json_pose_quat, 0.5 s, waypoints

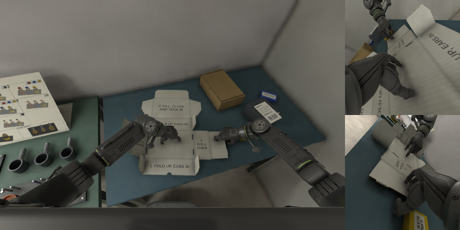R 430 -245 2, 3 14 -99, 19 97 14, 28, tips 13 11 91, 13 67 92, 5 36 62, -8 34 55, -18 33 50. L 428 8 13, 0 0 -100, -15 99 0, 48, tips 13 2 104, 12 -81 105, 5 -36 63, -8 -34 55, -18 -33 50. Base. Head 0 56. Camera 119 0 704, 56 0 -83, 0 -100 0
{"right": {"position": [0.430, -0.245, 0.002], "rotation": [0.007, 0.098, 0.993, 0.071], "gripper": 0.028, "thumb": [0.013, 0.011, 0.091], "index": [0.013, 0.067, 0.092], "middle": [0.005, 0.036, 0.062], "ring": [-0.008, 0.034, 0.055], "little": [-0.018, 0.033, 0.050]}, "left": {"position": [0.428, 0.008, 0.013], "rotation": [0.001, -0.075, 0.997, 0.000], "gripper": 0.048, "thumb": [0.013, 0.002, 0.104], "index": [0.012, -0.081, 0.105], "middle": [0.005, -0.036, 0.063], "ring": [-0.008, -0.034, 0.055], "little": [-0.018, -0.033, 0.050]}, "base": [0.000, 0.000, 0.000], "head": [-0.002, 0.978]}

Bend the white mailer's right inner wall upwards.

{"right": {"position": [0.432, -0.231, 0.001], "rotation": [0.005, 0.099, 0.993, 0.071], "middle": [0.005, 0.036, 0.061]}, "left": {"position": [0.428, 0.008, 0.002], "rotation": [-0.003, -0.076, 0.997, 0.003], "thumb": [0.012, 0.001, 0.104], "index": [0.013, -0.082, 0.105], "middle": [0.005, -0.037, 0.062], "ring": [-0.009, -0.034, 0.055], "little": [-0.018, -0.033, 0.049]}}
